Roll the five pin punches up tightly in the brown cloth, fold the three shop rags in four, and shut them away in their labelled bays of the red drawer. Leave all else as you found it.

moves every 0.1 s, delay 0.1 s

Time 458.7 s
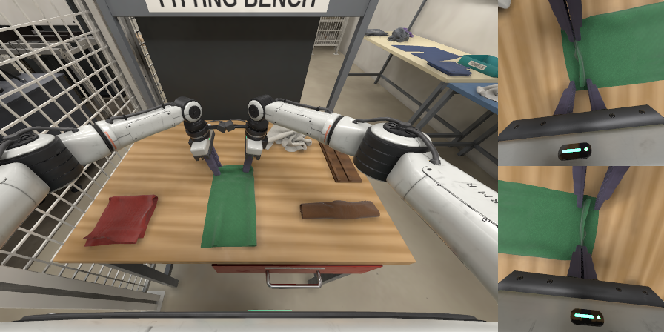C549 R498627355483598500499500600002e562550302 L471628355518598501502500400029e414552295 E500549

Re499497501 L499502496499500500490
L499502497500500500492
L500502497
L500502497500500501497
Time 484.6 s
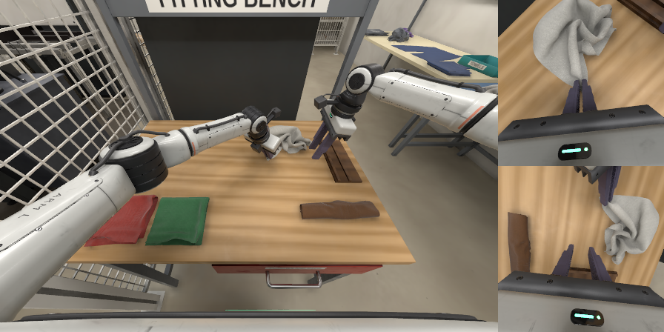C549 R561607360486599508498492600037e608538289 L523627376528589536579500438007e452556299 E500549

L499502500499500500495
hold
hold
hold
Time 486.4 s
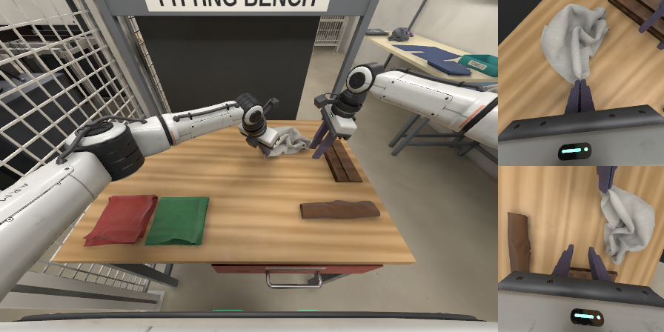C549 R561607360486599508498492600037e608538289 L518616369527590534578500438002e442550300 E500549

L487476483496502503500
L487476483496501503500
L487476482496501503500
L487477482496501503500
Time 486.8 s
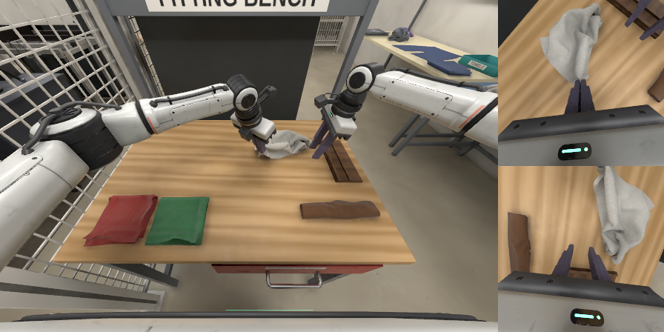C549 R561607360486599508498492600037e608538289 L512605361523593528577500436002e435544301 E500549

L487476482496502502500
L486477482497502503500e487484498
L484484479497501503500e485486498
L482491475496501503500
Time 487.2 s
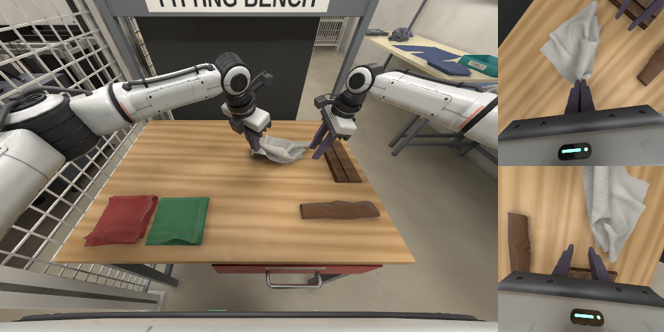C549 R561607360486599508498492600037e608538289 L507595353520595524575501434002e428539300 E500549

L481494473496502503500
L481493473496502503500
L481493473496502504500
L481493473496502504500
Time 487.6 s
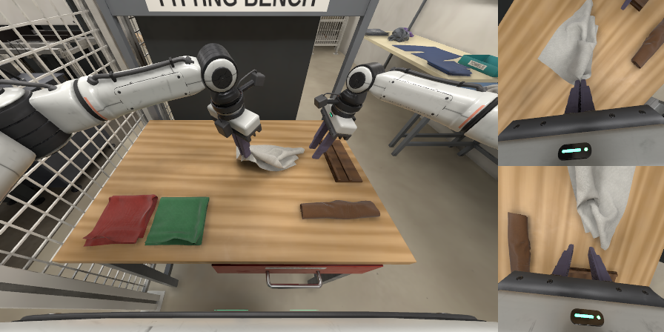C549 R561607360486599508498492600037e608538289 L498592341516597519574500432002e420535298 E500549

L480494474496502503500
L482495475496502503500
L489497485497501502500
L497499495
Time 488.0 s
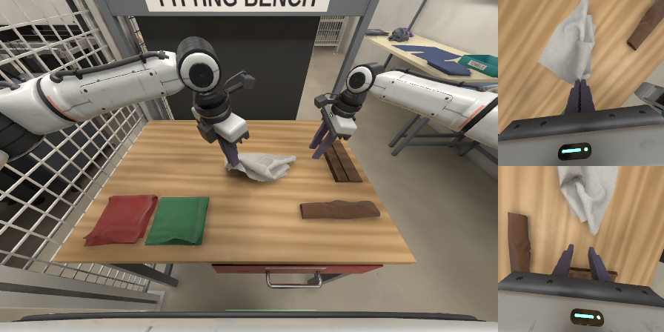C549 R561607360486599508498492600037e608538289 L491589330513598513572500430002e413534296 E500549

hold
hold
hold
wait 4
R485501491498495501500
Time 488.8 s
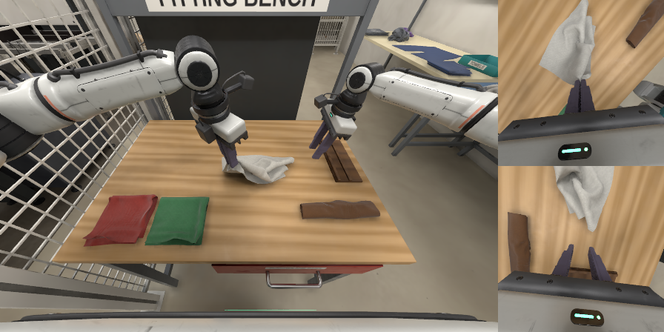C549 R561607360486599508498492600037e608538289 L490589329512598512572500430002e412534295 E500549

R470503483497491501503
R464504480496489500500
R464504480496488501500
R464503480496488501500
